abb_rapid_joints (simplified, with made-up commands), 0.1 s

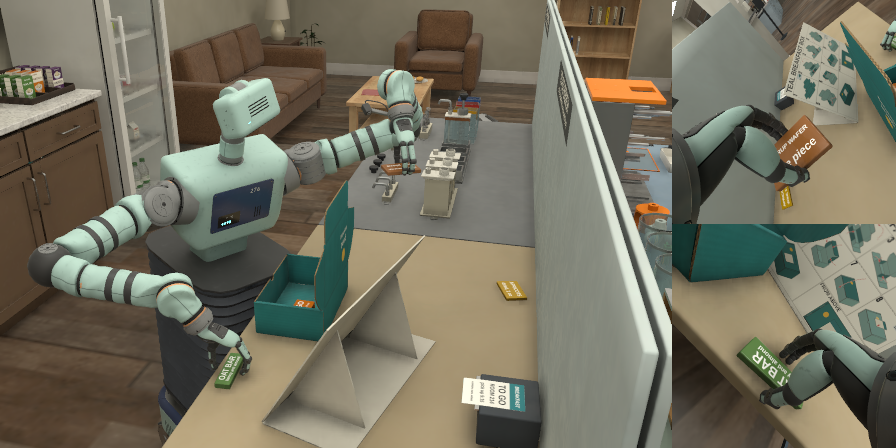R joints 45 86 -35 117 97 -54 16, 516 -280 16, 0 0 -100, 76 65 1, 51, tips 12 7 105, 18 71 105, 3 71 105. L joints 102 87 -36 108 138 -112 64, 493 249 344, 0 0 -100, -91 42 0, 51, tips 12 -5 105, 17 -68 105, 3 -69 105. Torso joints 126. Base. Camera 1555 -833 878, -70 58 -41, 64 77 -1
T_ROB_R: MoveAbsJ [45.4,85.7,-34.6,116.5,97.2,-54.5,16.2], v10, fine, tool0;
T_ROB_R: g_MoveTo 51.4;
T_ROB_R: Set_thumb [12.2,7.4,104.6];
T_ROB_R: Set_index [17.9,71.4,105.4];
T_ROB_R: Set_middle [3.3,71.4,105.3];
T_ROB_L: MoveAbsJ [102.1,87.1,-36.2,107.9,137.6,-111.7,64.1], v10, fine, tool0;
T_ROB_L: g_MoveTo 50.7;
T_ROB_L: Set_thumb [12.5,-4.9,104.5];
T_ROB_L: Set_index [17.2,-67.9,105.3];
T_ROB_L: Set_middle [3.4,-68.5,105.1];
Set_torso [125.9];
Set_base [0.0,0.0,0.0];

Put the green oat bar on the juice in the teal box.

T_ROB_R: MoveAbsJ [45.0,85.3,-34.8,116.4,96.3,-54.1,16.2], v50, fine, tool0;
T_ROB_R: g_MoveTo 41.5;
T_ROB_R: Set_thumb [12.2,11.9,104.6];
T_ROB_R: Set_index [17.9,66.8,105.4];
T_ROB_R: Set_middle [3.3,66.8,105.4];
T_ROB_L: g_MoveTo 36.3;
T_ROB_L: Set_thumb [13.0,-24.9,102.6];
T_ROB_L: Set_index [16.9,-55.8,103.5];
T_ROB_L: Set_middle [3.6,-62.6,104.1];
Set_base [0.3,-0.1,0.0];
